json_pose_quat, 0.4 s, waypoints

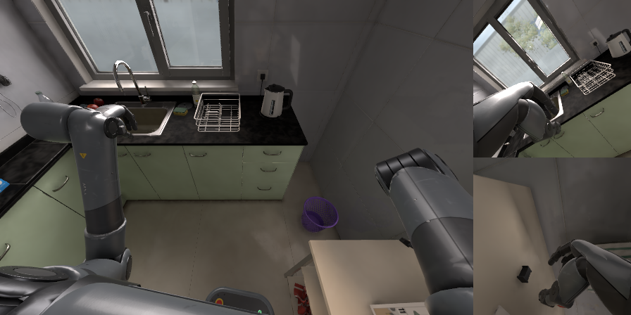R 260 -663 82, -63 -24 -74, 20 -97 14, 32, tips 17 13 124, 27 80 125, 6 43 75, -13 40 67. L 499 422 404, 32 10 -94, -91 -24 -34, 14, tips 16 -31 123, 25 -62 124, 6 -62 124, -13 -40 66. Base. Camera 129 13 735, 68 11 -73, 16 -99 0
{"right": {"position": [0.260, -0.663, 0.082], "rotation": [0.102, 0.930, 0.071, -0.346], "gripper": 0.032, "thumb": [0.017, 0.013, 0.124], "index": [0.027, 0.080, 0.125], "middle": [0.006, 0.043, 0.075], "ring": [-0.013, 0.040, 0.067]}, "left": {"position": [0.499, 0.422, 0.404], "rotation": [0.141, -0.780, 0.601, -0.099], "gripper": 0.014, "thumb": [0.016, -0.031, 0.123], "index": [0.025, -0.062, 0.124], "middle": [0.006, -0.062, 0.124], "ring": [-0.013, -0.040, 0.066]}, "base": [0.000, 0.000, 0.000]}

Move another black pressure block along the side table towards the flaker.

{"right": {"position": [0.266, -0.670, 0.052], "rotation": [0.092, 0.931, 0.056, -0.348], "gripper": 0.026, "thumb": [0.017, 0.018, 0.124], "index": [0.027, 0.075, 0.125]}, "left": {"position": [0.499, 0.421, 0.404]}}
